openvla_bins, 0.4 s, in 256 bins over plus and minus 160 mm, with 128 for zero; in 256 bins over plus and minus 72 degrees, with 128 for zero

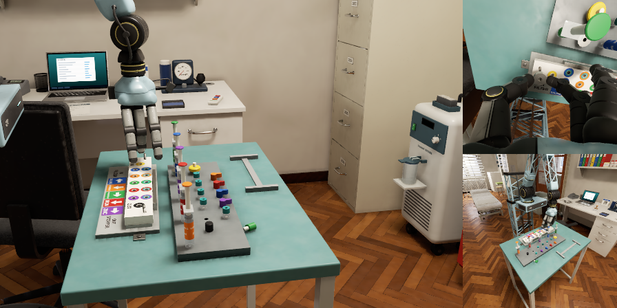R -239 -31 1218, 1 94 34, 33 32 -89, 23, tips 0 -23 176, 30 101 173, 0 22 178, -30 101 174. Camera 466, -1 -94 -34

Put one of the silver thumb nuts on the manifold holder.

134 130 131 128 128 128 13 128 128 128 128 128 128 128 128 128 128 128 128
